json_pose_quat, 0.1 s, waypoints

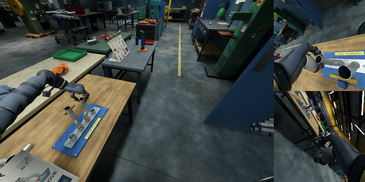R 259 -620 993, 53 9 -84, 44 82 36, 44, tips 15 17 124, 24 76 126, 6 76 125, -10 41 66, -21 39 59. L 640 258 964, 8 2 -100, -7 100 1, 23, tips 15 -27 124, 23 -65 125, 5 -65 125, -10 -41 62, -21 -40 56. Base. Head -10 42. Camera 133 -15 1450, 73 -13 -67, -17 -98 0
{"right": {"position": [0.259, -0.620, 0.993], "rotation": [0.251, 0.271, 0.921, 0.123], "gripper": 0.044, "thumb": [0.015, 0.017, 0.124], "index": [0.024, 0.076, 0.126], "middle": [0.006, 0.076, 0.125], "ring": [-0.010, 0.041, 0.066], "little": [-0.021, 0.039, 0.059]}, "left": {"position": [0.640, 0.258, 0.964], "rotation": [0.038, -0.035, 0.999, 0.006], "gripper": 0.023, "thumb": [0.015, -0.027, 0.124], "index": [0.023, -0.065, 0.125], "middle": [0.005, -0.065, 0.125], "ring": [-0.010, -0.041, 0.062], "little": [-0.021, -0.040, 0.056]}, "base": [0.000, 0.000, 0.000], "head": [-0.173, 0.733]}

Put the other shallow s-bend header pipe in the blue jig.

{"right": {"index": [0.024, 0.078, 0.126]}, "left": {"position": [0.640, 0.258, 0.966], "gripper": 0.008, "thumb": [0.018, -0.055, 0.113], "index": [0.021, -0.051, 0.120], "middle": [0.005, -0.051, 0.119], "ring": [-0.010, -0.041, 0.058], "little": [-0.021, -0.040, 0.055]}, "base": [0.000, 0.000, -0.001], "head": [-0.183, 0.733]}
